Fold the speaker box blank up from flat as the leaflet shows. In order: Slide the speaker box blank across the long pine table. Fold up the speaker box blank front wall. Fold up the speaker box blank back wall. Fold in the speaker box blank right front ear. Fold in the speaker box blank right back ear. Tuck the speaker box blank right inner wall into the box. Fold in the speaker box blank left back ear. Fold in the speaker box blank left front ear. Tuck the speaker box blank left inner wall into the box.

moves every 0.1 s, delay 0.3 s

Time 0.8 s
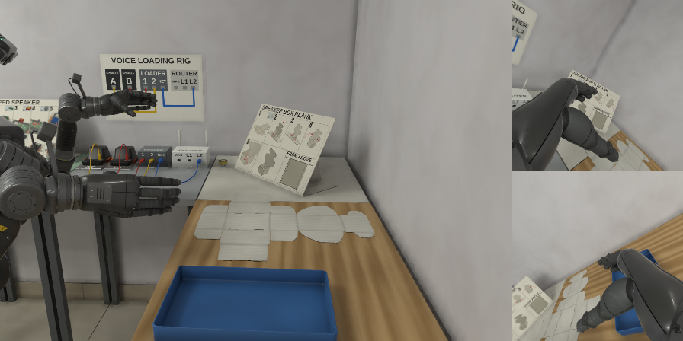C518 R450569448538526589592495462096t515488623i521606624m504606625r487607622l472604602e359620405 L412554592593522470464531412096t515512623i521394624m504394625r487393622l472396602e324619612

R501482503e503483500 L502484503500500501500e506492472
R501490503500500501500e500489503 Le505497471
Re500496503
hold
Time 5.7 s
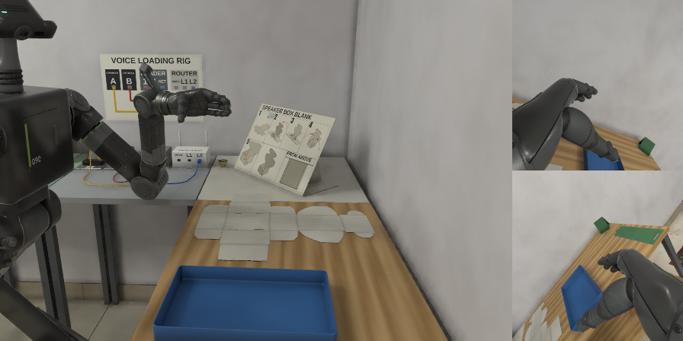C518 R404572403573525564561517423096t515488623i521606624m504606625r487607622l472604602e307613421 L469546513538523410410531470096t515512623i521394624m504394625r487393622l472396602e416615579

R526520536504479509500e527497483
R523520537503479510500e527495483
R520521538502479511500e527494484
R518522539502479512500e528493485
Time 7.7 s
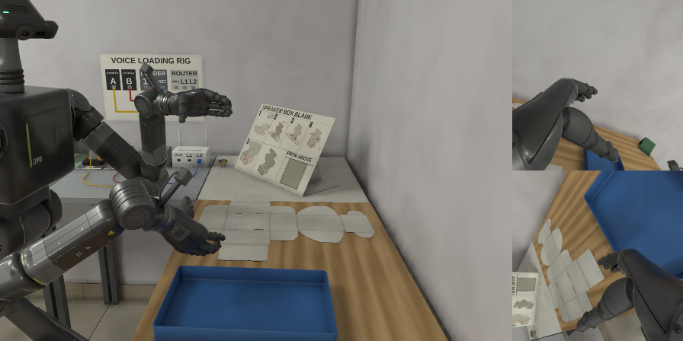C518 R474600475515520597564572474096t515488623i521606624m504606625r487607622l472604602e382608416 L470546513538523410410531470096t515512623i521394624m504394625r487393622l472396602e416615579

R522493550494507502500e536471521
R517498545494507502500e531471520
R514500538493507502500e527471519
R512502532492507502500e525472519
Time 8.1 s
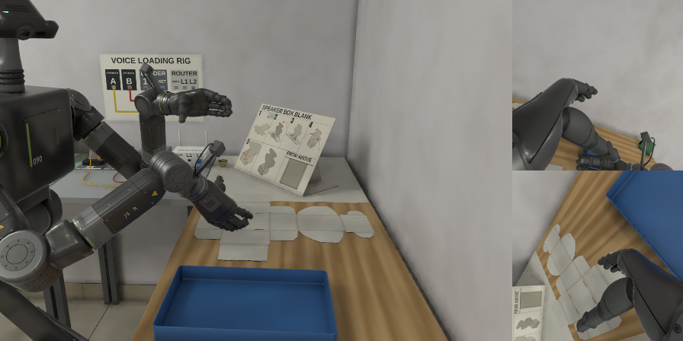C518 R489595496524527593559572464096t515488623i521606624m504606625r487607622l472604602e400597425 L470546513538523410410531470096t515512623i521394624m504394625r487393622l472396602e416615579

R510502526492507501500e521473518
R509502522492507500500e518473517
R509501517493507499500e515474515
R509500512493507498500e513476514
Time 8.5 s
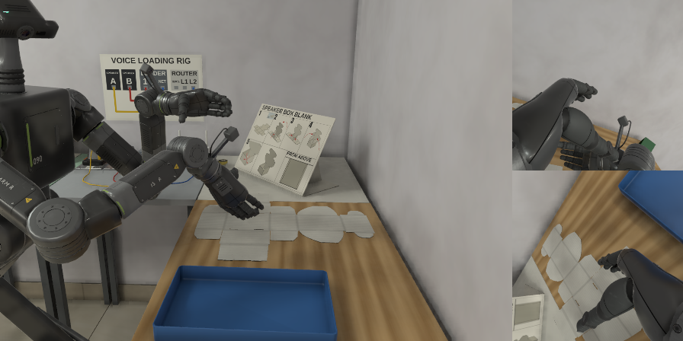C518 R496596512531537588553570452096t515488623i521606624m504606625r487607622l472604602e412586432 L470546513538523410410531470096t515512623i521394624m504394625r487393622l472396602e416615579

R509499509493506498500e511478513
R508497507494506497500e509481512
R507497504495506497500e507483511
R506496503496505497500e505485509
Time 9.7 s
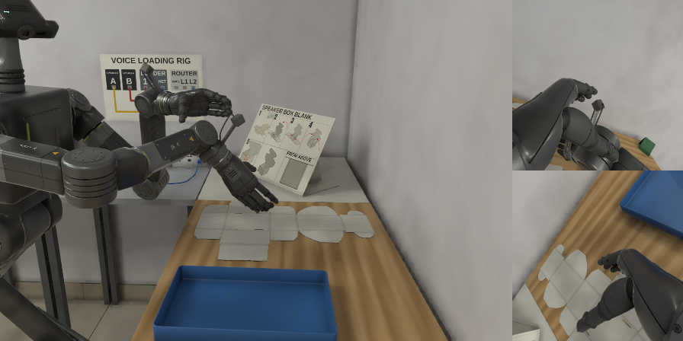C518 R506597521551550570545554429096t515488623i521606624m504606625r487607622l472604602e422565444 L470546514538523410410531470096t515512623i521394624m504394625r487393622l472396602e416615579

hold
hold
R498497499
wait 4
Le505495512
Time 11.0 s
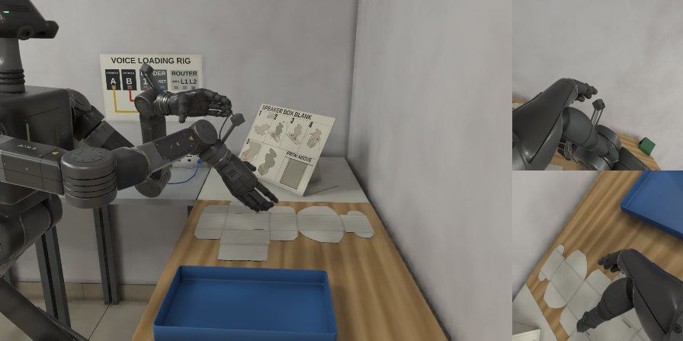C518 R506596521551550570545554429096t515488623i521606624m504606625r487607622l472604602e422565444 L470546513538523410410531470096t515512623i521394624m504394625r487393622l472396602e418613584

hold
hold
Le501498503
hold
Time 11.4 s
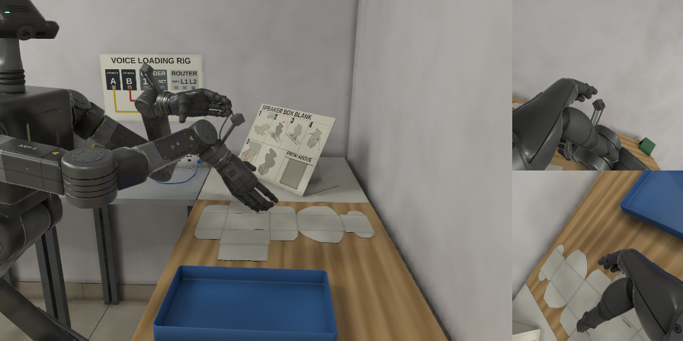C518 R506596521551550570545554429096t515488623i521606624m504606625r487607622l472604602e422565444 L470546514538523410410531470096t515512623i521394624m504394625r487393622l472396602e422604598

hold
hold
R515517500499500500500t500505501i500495501m500494500r500495500l500496502 L509513516499496506500t500495501i500505501m500506500r500506500l500504502
R530534500t500511501i500489501m500489500r500489500l500492504 L520527532498493513500t500489501i500511501m500511500r500511500l500508504
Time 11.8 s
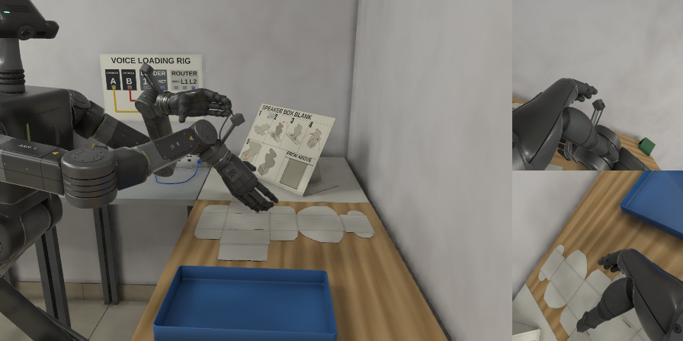C518 R506596521551550570545554429096t515488623i521606624m504606625r487607622l472604602e422565444 L470546514538523410410531470096t515512623i521394624m504394625r487393622l472396602e423602601

R532544503t500511501i500488501m500488500r500488500e504518529 L527537543497491517500t500489501i500512501m500512500r500512500
R523540506500501499500t500513500i500488500m500488500r500488500l500495502e502516527 L528536545496491517500t500487500i500512500m500512500r500512500l500505502
R516538508t500512500i500489500m500488500r500488500l501494503e500517527 L527535544496490516500t500488500i500511500m500512500r500512500l501506503
R512535507t500512500i500489500m500488500r500488500l501490503e500516527 L527534543497490516500t500488500i500511500m500512500r500512500l501510503
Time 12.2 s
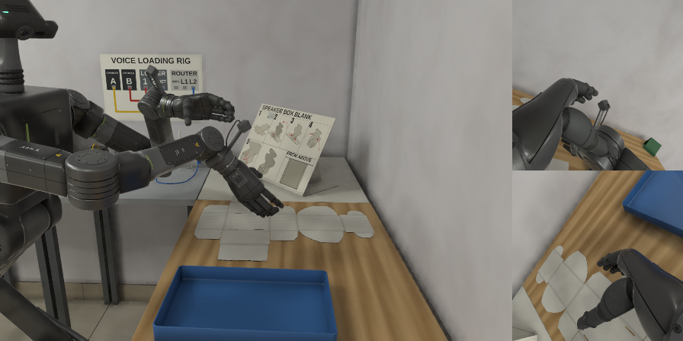C518 R512603521551550570545553428092t515493624i521599625m504600625r488601622l472600604e423569449 L473551519540525412409522465091t515507624i521401626m504400625r488399622l472400604e419604604

R506523504t500513500i500489500m500488500r500488500l500486502e500511519 L527535543497490517500t500488500i500511500m500512500r500512500l500514502
R502508501t500511500i500489500m500488500r500488500l500485501 L529536544497490517500t500489500i500511500m500512500r500512500l500515501
Rt500510500i500488500m500488500r500488500l500488500 L528536543497490516500t500490500i500512500m500512500r500512500l500512500e490497516
Rt500509500i500488500m500488500r500488500l500488500 L528536543497490516500t500491500i500512500m500512500r500512500l500512500
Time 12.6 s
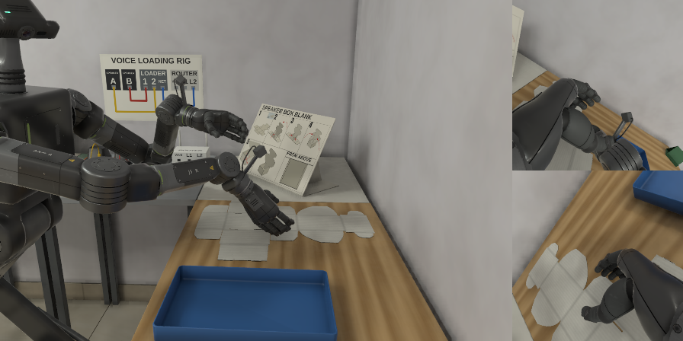C518 R520619524552550569545553428061t515509624i521584626m504585625r488585622l473591608e423575459 L485566538545530416412499453061t515491624i521416626m504415625r488415622l473409608e412607614

Rt500509500i500494500m500495500r500495500l500495500 L528534543497491516500t500491500i500506500m500505500r500505500l500505500
Rt500503500i500496500m500496500r500496500l500495500 L528535543497491517500t500497500i500504500m500504500r500504500l500505500
Rt500503500l500497500 L528535543497490517500t500496500l500503500
Rt500502499i500497499 L528534542497490516500t500498499i500503499
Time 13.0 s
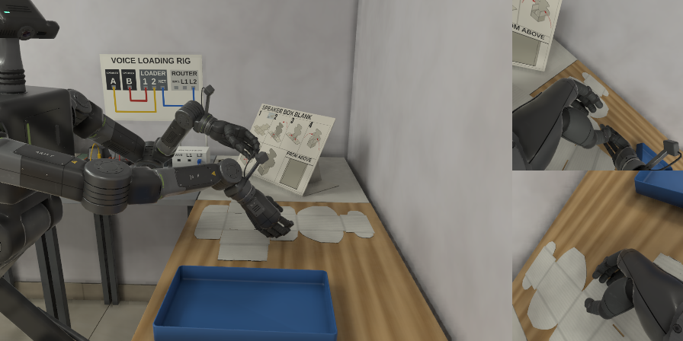C518 R521621524552550569545553428033t515522624i521570626m504570625r488570622l472573609e423576461 L497582556548537421422477442033t515478625i521431626m504431625r488430622l472427609e407607621

Rt500507498i500495499m500497499 L527534539498491515500t500493498i500505499m500503499
Rt500501500i500500499m500499500 L525536533498492513500t500499500i500500499m500501500
Ri500502501 L521536521498494510500i500498501
Rt500498501m500501500 L518536510499496506500m500499500
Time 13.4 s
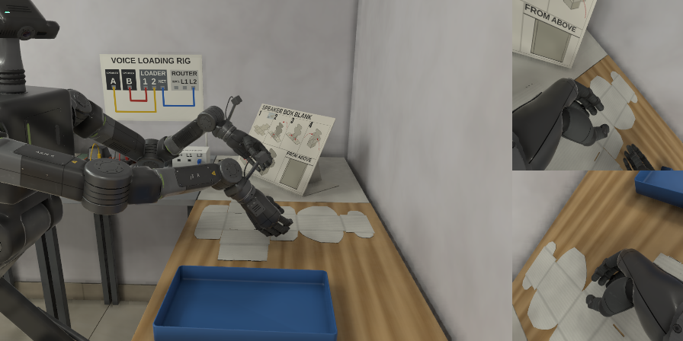C518 R521621524552550569545553428024t515527624i521565625m504566625r488566622l472568609e423576461 L509597574548544425437457435023t515473624i521435625m504434625r488434622l472432609e408605622

L515535499500498503500m500499500e506503488
L513533494e504505488
L507522493e502504491
hold
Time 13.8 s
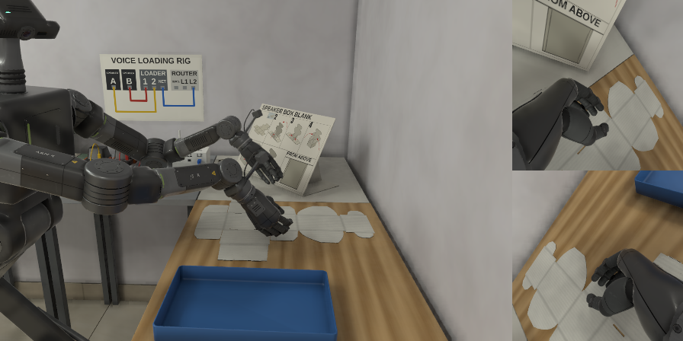C518 R521621524552550569545553428022t515528624i521566626m504565625r488566622l472568609e423576461 L519612584547549427450447432022t515472624i521434626m504435625r488434622l472432609e411604619

hold
hold
hold
hold
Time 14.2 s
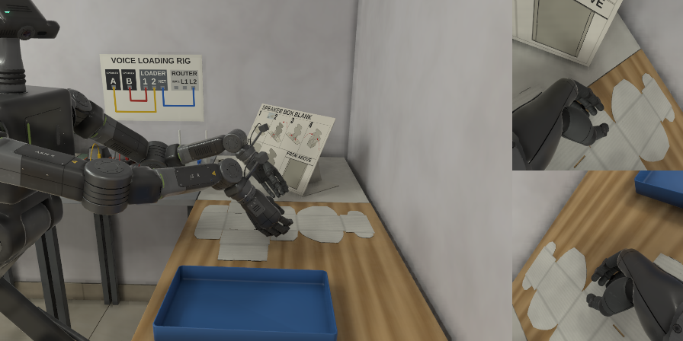C518 R521621524552550569545553428022t515528624i521566626m504565625r488566622l472568609e423576461 L523622582547550427451446431022t515472624i521434626m504435625r488434622l472432609e412605615

hold
L499497498
L499496498
hold
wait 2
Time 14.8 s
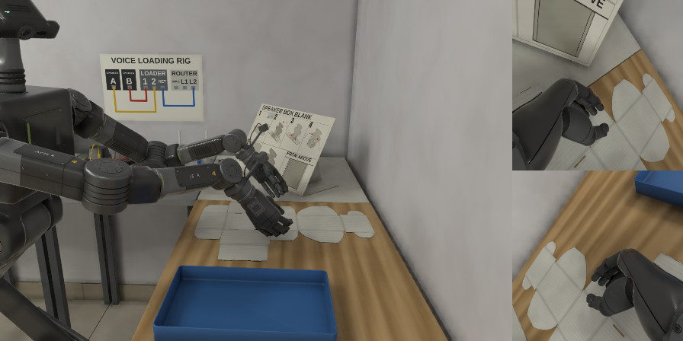C518 R521621524552550569545553428022t515528624i521566626m504565625r488566622l472568609e423576461 L522622582547550428451446431022t515472624i521434626m504435625r488434622l472432609e412605615

Le501497503
Le501490511
L499498499e501483518
Le502479520
Le502478519
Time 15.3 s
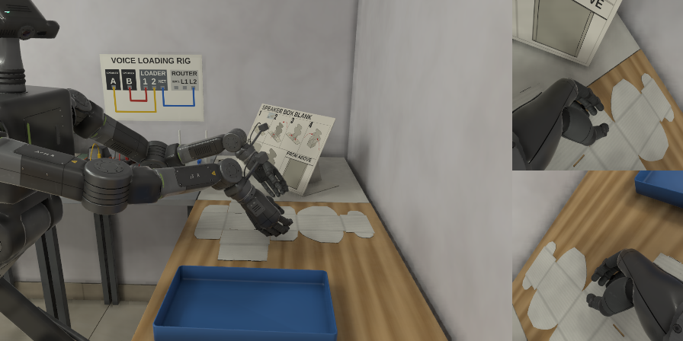C518 R521621524552550569545553428022t515528624i521566626m504565625r488566622l472568609e423576461 L522621582547550427451446431022t515472624i521434626m504435625r488434622l472432609e412605616

Le503478517
Le503478515
Le503478513
Le503477511
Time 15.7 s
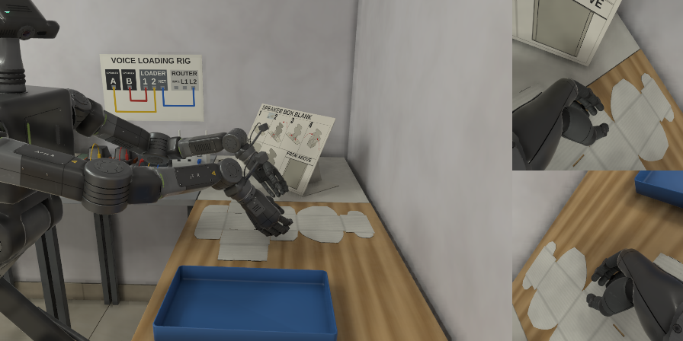C518 R521621524552550569545553428022t515528624i521566626m504565625r488566622l472568609e423576461 L523621582548550428451447431022t515472624i521434626m504435625r488434622l472432609e413598623

Le504477510
Le504480508
hold
hold
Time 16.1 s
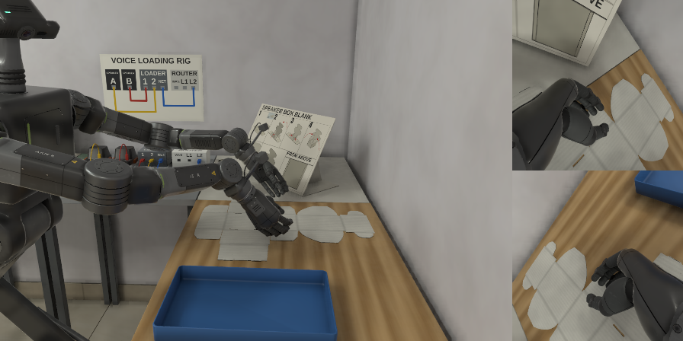C518 R521621524552550569545553428022t515528624i521566626m504565625r488566622l472568609e423576461 L523621582548550428451446431022t515472624i521434626m504435625r488434622l472432609e414589629

hold
hold
R499501499 L499500499
R499503498 L500503498
R498504498 L500504497
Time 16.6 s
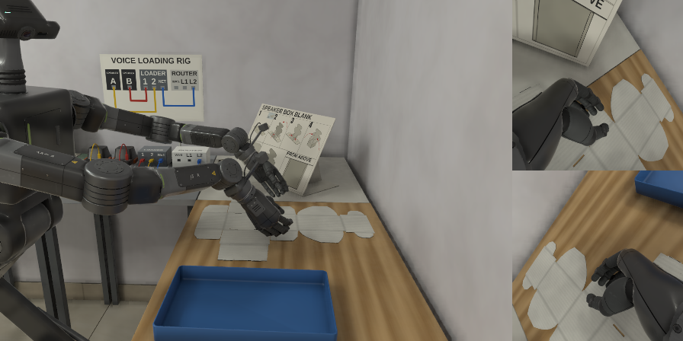C518 R521621524552550569545553428022t515528624i521566626m504565625r488566622l472568609e423576461 L523621582548550428451446431022t515472624i521434626m504435625r488434622l472432609e415583631

R498504497 L500504497
R499504497 L500504497
R499505497 L500504498
R499504499 L499504498501501500500
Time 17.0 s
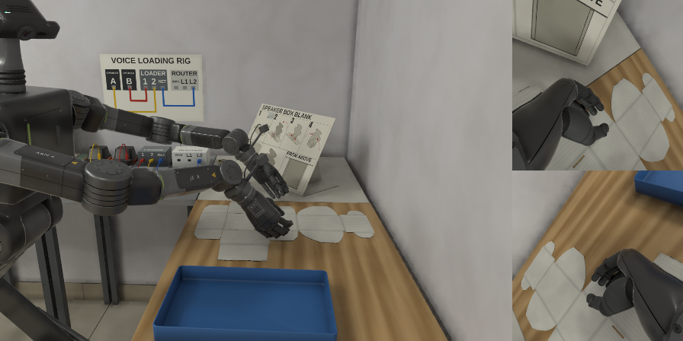C518 R521623524552550569545553428022t515528624i521566626m504565625r488566622l472568609e423577461 L523622582547550427451446431022t515472624i521434626m504435625r488434622l472432609e415584630

R498505499 L499505498
R498504499 L499505498
R499505498 L499505499
R499504499 L499504499
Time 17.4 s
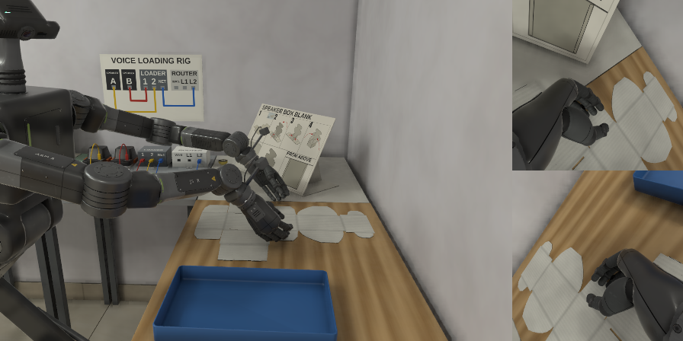C518 R521625523552550569545553428022t515528624i521566626m504565625r488566622l472568609e422578461 L523625581547550427451447431022t515472624i521434626m504435625r488434622l472432609e415585630

R499505500 L499505499
R499504500 L499505499
R499505499 L499505499
R498506499 L499505499
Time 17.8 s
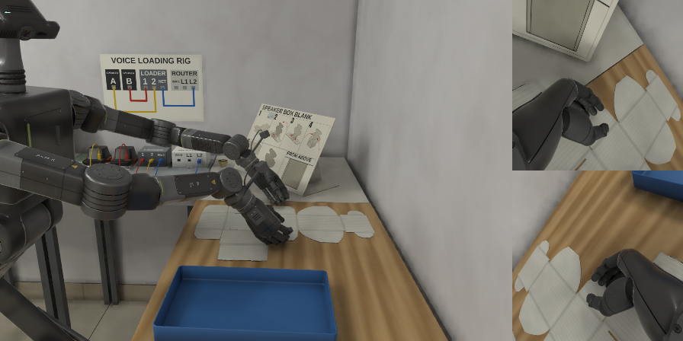C518 R521627523552550569545553428022t515528624i521566626m504565625r488566622l472568609e422579462 L523627581547551427451447431022t515472624i521434626m504435625r488434622l472432609e415586629

R499498499l498502500 L500498499
L500497498l497497501
Rl496503501 Ll496497501
Ll497497500
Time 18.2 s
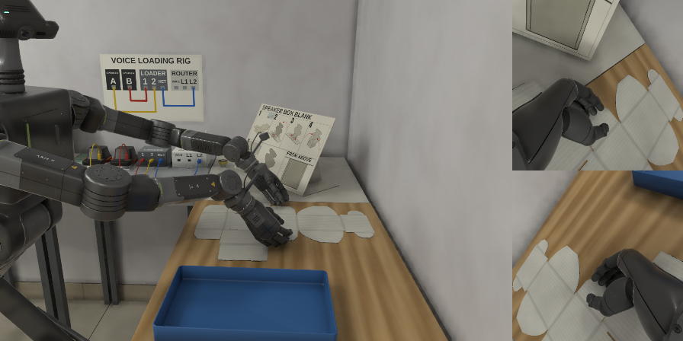C518 R521629523552550569545553428022t515528624i521566626m504565625r488566622l475566609e422580462 L523629581547551428450447431022t515472624i521434626m504435625r488434622l475434609e415587628

Rl497503501
Ll497498500
R498500499500501500500 L498500499
R498500502501501500500 L497500497499500499500
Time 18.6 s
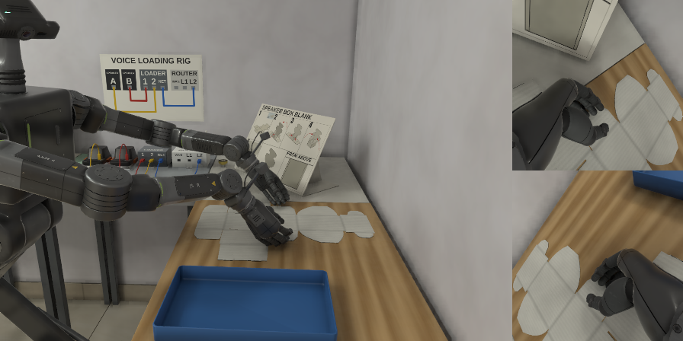C518 R521628523552550569545553428022t515528624i521566626m504565625r488566622l473567609e422580462 L523628580547551427451447431022t515472624i521434626m504435625r488434622l473432609e416587628

R496500504501501500500 L496500495
R495500505l497502500 L495500494
R490500503 L490500493l496498500
R480500497 L480500491
R471500490 L471500488
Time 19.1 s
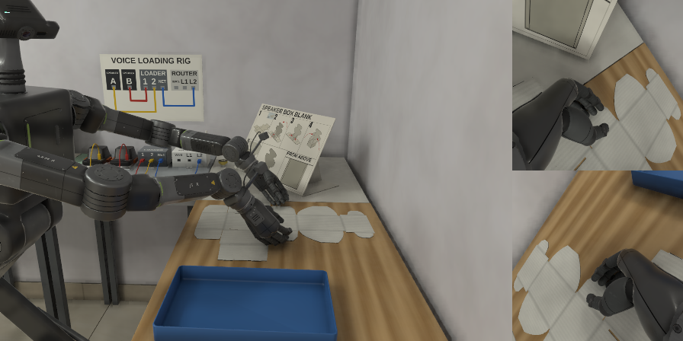C518 R521628524553550569544553428022t515528624i521566626m504565625r488566622l473568610e422580462 L523628580547550427450447431022t515472624i521434626m504435625r488434622l473432609e415587629

R467500487l496501500 L466500486l496500501
R466500487 L466501486499500500500l496500501
R467501488l497500500e487515471 L467501487l496500501
R467501489l497500500e484522475 L467501487l495500500
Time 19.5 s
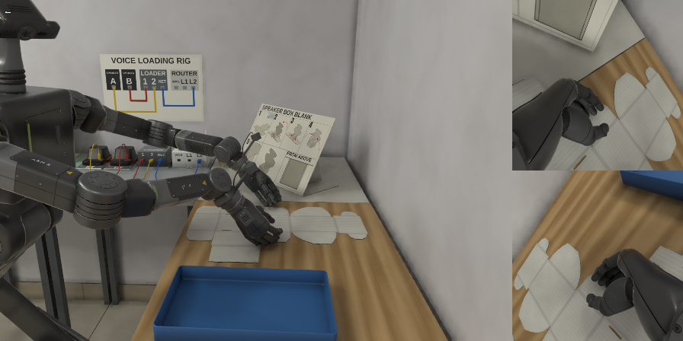C518 R513628522553550568544553427022t515528624i521566626m504565625r488566622l473569609e421581455 L515628576547550427450447431022t515472624i521434626m504435625r488434622l473431609e412588632

R467501489e480527478 L466501486l495500500
R467501489l496500500e478529481 L466501486
R467501488e476531484 L467501486
R467501488l497499500e475532486 L467501486l496500500
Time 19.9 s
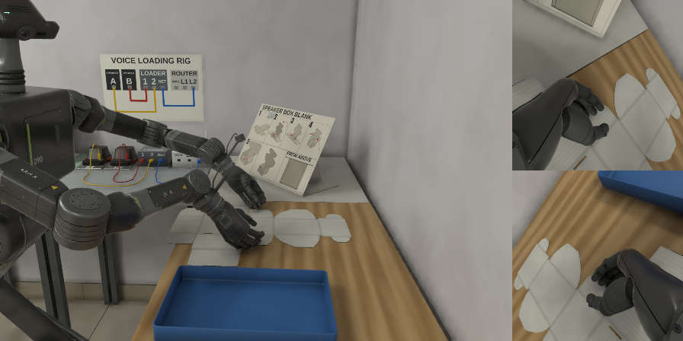C518 R500628518553550568544553427022t515528624i521566626m504565625r488566622l472569609e416587443 L502628572547550427450447431022t515472624i521434626m504435625r488434622l473432609e406588637

R468501488e475527486 L467501486
R471501490e477523489 L470501487l496501500
R476501492e481518493 L476501489
R483501495l497499500e487512495 L483501492
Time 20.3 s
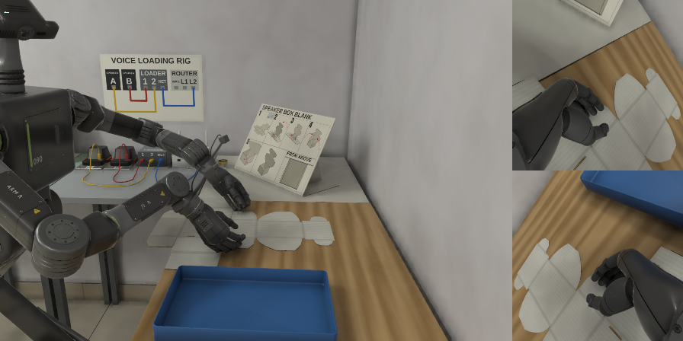C518 R487628513553550568544553427022t515528624i521566626m504565625r488566622l471568609e407598436 L490628567547550427450447431022t515472624i521434626m504435625r488434622l473432609e401588640

R491501498 L490501494
Ll495501500
hold
hold
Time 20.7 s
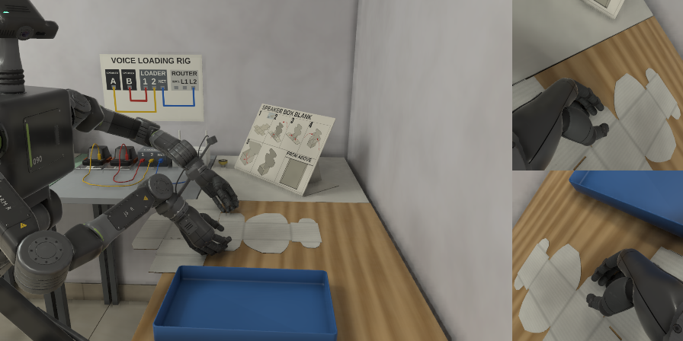C518 R479628510553550568544553427022t515528624i521566626m504565625r488566622l471568609e400605432 L481628564547550427450447431022t515472624i521434626m504435625r488434622l472432609e398588642

R500498497 L500499500l496501500
R501495494 L502495503
R496486494500498497500l498499500 L501487500499501501500l496501500
R487478498498493494500t500499500i500501499m500501500r500501500l502502500 L497481494499504503500l498500500
R472482502493484486500l503502500 L491485481500509507500l502499500e511491497
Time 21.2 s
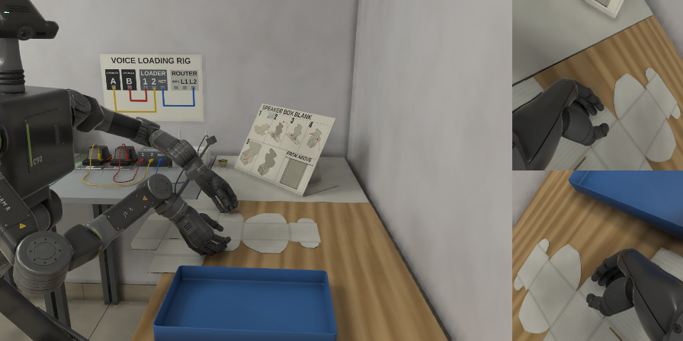C518 R479627509552550569544553427022t515528624i521566626m504565625r488566622l470567609e399605432 L481628564547550427450447432022t515472624i521434626m504435625r488434622l471433609e397588642

R460492505488475478500t500498500i500502500m500502500r500502500l502503500 L486495470500514512500l503499500e517495492
R452499507486469474500l501502500 L484501463500517515500l503499500e521499486
R451500508486468473500t500498500i500502500m500502500r500502500l501502500 L483503463500518515500l502500500
R451500509486469472500i500501500e468494469 L484503464500518514500
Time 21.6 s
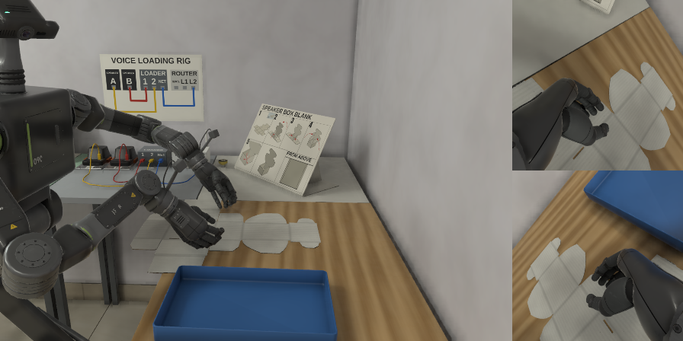C518 R472621509549548573560542432024t515527624i521566625m504566625r488567622l471568609e397603427 L479623560537552423448443436022t515472624i521434626m504435625r488434622l470433609e399585643

R452501511486469472500t500498500i500502500m500502500r500502500l500502500 L485506467500516513500
R453501513485470471500i500501500 L490509477500511509500
R454502516485472470500t500498500i500502500m500502500r500502500l500502500 L495513489500505505500
R455503519485474469500i500501500e480506493 L498513498
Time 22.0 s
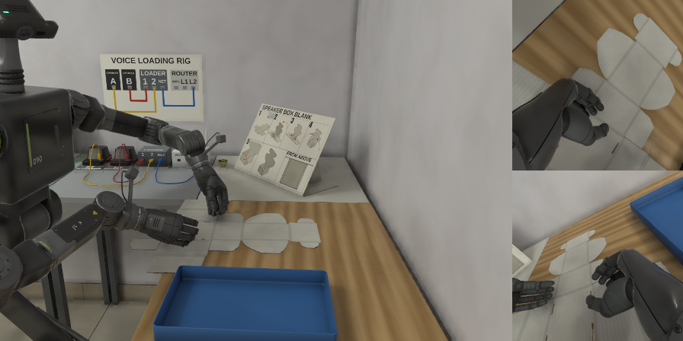C518 R453621513533549581592501461028t515526624i521569625m504568625r488569622l473571609e384602413 L472625545507557418447432449022t515472624i521434626m504435625r488434622l472432609e408586636

R457503522485475467500t500498500i500502500m500502500r500502500l500502500e484508497 L499510500500500500500
R457504524485476466500i500501500e485512502 L499506500
R459505525485478465500t500498500i500502500m500502500r500502500l500502500e485516506 Lr499496501
R462507525486480466500i500501500m500501500l500501500e486518510 Lr499494501
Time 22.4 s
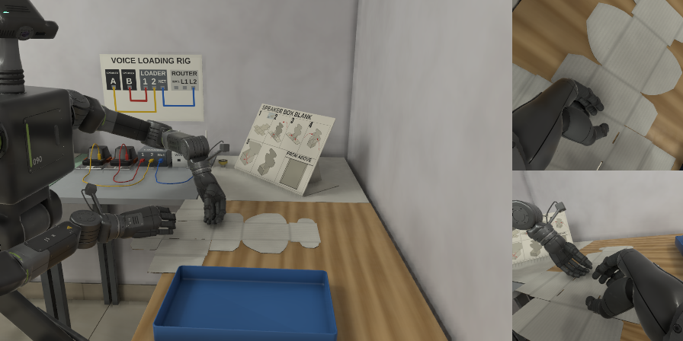C518 R434623520524554580590457502032t515524624i521570625m504570625r488571622l473573609e375603407 L470629541497557418448429453022t515472624i521434626m504435625r488436621l472432609e411588632

R466509524487482468500e487519512
R473515521489486473500e483522515 Lr499493502
R483521517492490480500e486520515 Lr498492502
R495525512495495487500e500512512 Lr498491502
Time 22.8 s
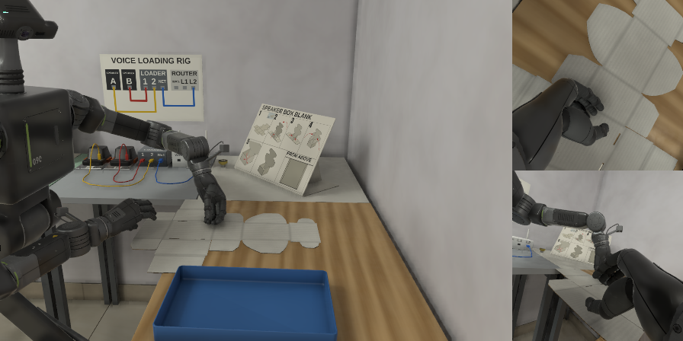C518 R418625529528559576555425538035t514522624i521572625m504572625r488573622l473575609e369608409 L470630541497557418448429452022t515472624i521434626m504435625r488438620l472433609e411589632

R505524509496498491500 Lr498491502
R516515507498499495500 Lr498490502
R523506506
R520492503 Lr498489502
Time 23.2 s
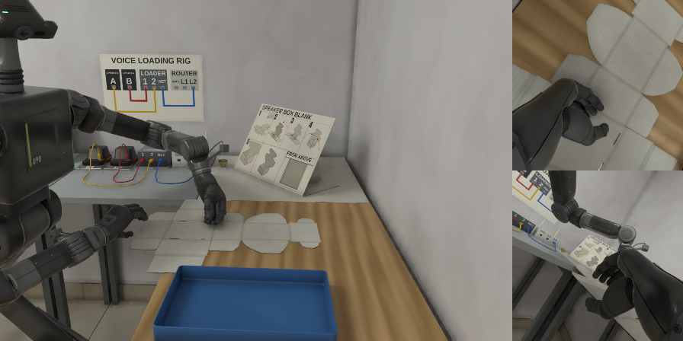C518 R412634536534559573529419551035t514522624i521572625m504572625r488573622l473575609e365615414 L470629541497557418448429452022t515472624i521434626m504435625r488438621l472433609e411589632

R512483501
R505485499500499500500 Lr498488503
R502493499 Lr498487503
R502498500500500500500
